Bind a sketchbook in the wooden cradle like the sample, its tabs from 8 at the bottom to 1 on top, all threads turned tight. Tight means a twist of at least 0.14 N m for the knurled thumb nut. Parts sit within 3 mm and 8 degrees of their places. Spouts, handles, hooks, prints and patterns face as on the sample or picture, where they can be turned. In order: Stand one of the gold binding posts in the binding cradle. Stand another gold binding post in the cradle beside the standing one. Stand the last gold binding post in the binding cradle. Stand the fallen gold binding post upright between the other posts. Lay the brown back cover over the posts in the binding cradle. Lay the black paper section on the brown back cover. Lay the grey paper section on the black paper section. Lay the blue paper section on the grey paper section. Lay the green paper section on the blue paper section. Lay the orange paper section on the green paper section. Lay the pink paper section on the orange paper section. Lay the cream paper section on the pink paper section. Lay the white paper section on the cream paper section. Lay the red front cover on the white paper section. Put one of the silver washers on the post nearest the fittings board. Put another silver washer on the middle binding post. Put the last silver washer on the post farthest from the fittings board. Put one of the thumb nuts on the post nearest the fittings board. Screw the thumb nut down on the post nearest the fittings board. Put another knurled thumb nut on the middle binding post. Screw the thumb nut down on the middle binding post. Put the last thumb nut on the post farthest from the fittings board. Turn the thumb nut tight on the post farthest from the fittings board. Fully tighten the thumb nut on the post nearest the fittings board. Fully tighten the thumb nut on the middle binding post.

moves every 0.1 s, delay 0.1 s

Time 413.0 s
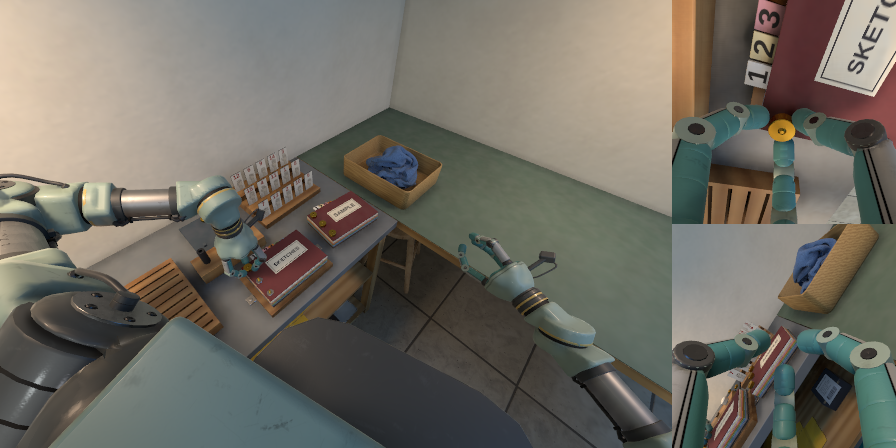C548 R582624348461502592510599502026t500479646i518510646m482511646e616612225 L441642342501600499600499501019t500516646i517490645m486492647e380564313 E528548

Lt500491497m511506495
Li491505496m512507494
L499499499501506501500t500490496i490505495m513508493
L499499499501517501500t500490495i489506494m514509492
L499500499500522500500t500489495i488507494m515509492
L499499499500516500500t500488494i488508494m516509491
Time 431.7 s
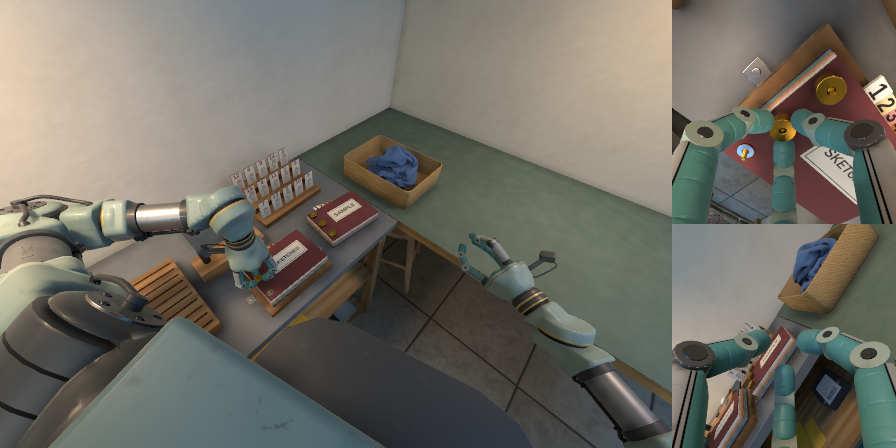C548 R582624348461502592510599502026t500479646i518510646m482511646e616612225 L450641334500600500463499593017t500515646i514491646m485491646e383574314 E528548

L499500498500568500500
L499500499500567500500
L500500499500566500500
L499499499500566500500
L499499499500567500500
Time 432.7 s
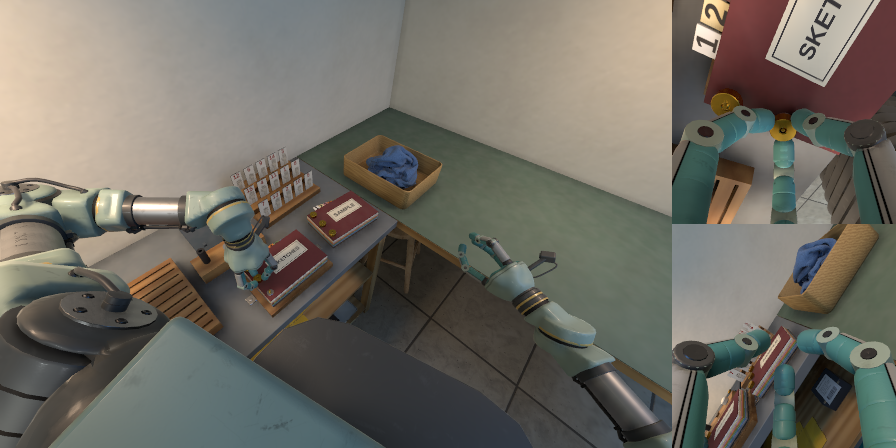C548 R582624348461502592510599502026t500479646i518510646m482511646e616612225 L450641334501600500600499510017t500515647i514491646m485491646e383568316 E528548

L499500500500567500500
L499500500501567500500
L499499500501567500500
L499499499500566500500
L499500500500566500500
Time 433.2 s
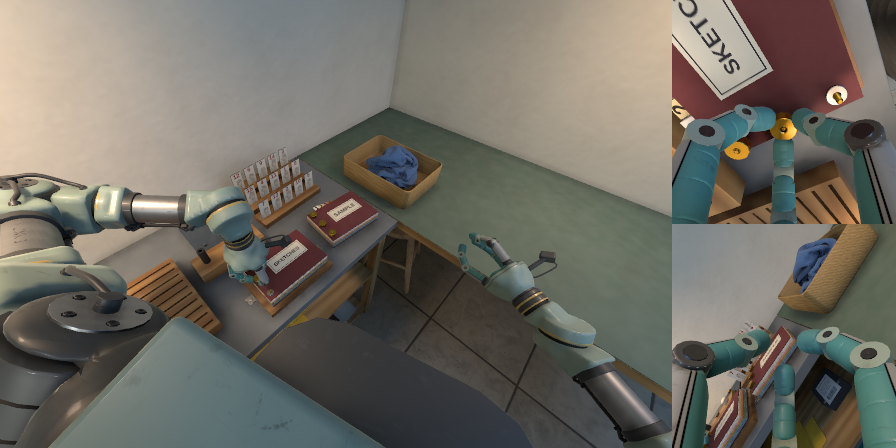C548 R582624348461502592510599502026t500479646i518510646m482511646e616612225 L450641334501600500564499423017t500516647i515492647m486491646e383566317 E528548

L500500500500567500500
L500500500500567500500
L500499500500567500500
L500499499500563500500t499489495i490505495m511507495
L500499499500545500500
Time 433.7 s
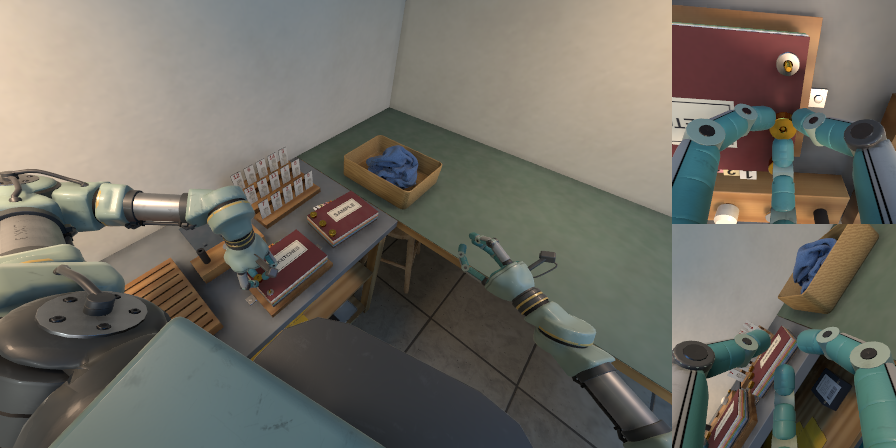C548 R582624348461502592510599502026t500479646i518510646m482511646e616612225 L450641334500600499473499404017t500516647i515493647m487491646e383565318 E528548

hold
L500500499500509500500
hold
hold
hold
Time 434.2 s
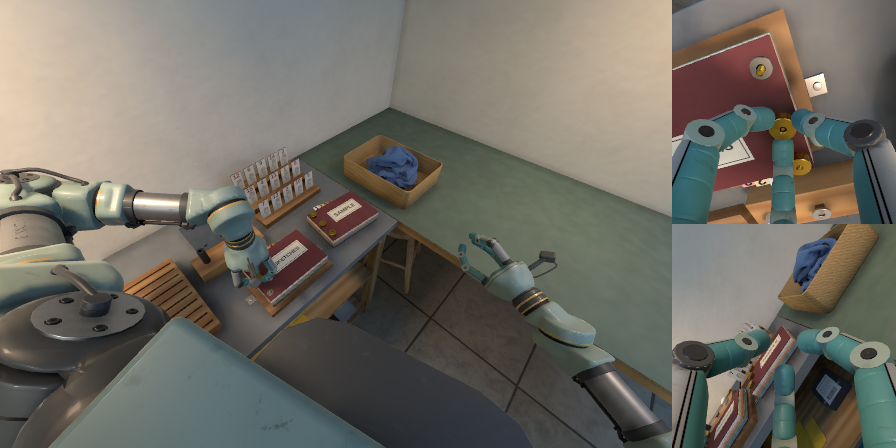C548 R582624348461502592510599502026t500479646i518510646m482511646e616612225 L450641334500600499445499416017t500515647i515492647m486491647e384565318 E528548

L500500500500491500500t500495498i495503498m505504498
L500499499500480500500t500501500i499500500m501500500
L500500499500462500500t500502500i501499500m499499500
L500500499500447500500t500503500i502498500m497499500
L500500499500436500500t500503500i503497500m496499500
L500499499501433500500t500503500
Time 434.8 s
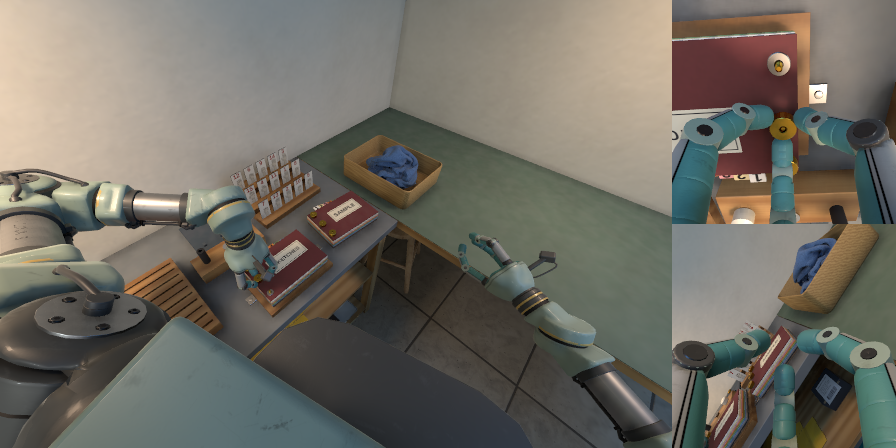C548 R582624348461502592510599502026t500479646i518510646m482511646e616612225 L450641334500600499487499401022t500519647i517491647m485490647e383565317 E528548

L500498499501432500500i501499500m498499500
L500498498500432500500
L501498499500432500500
L501499499500432500500
L500499499500432500500
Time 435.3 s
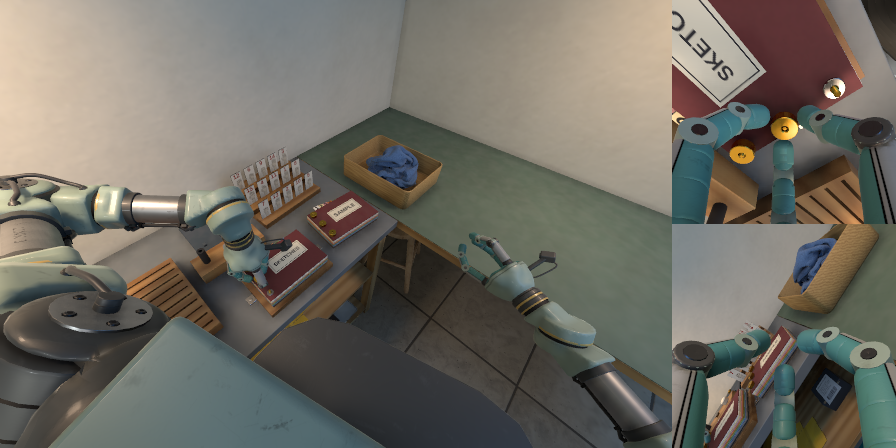C548 R582624348461502592510599502026t500479646i518510646m482511646e616612225 L450641334501600499569499428027t500521647i519489647m482489647e383566316 E528548

L500499498500432500500m500501499
L500498498500432500500
L500498499500432500500
L500499499500432500500
L500499499500432501500
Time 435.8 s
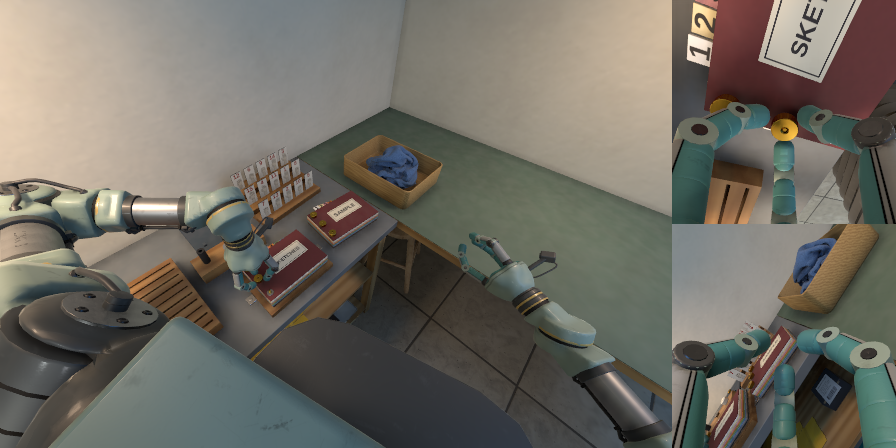C548 R582624348461502592510599502026t500479646i518510646m482511646e616612225 L450641334501600500596499528026t500521647i519489647m482490646e383569315 E528548

L500499499500432501500
L501498499500432500500
L501499498500432500500
L500499498500432500500
L500499499500432501500
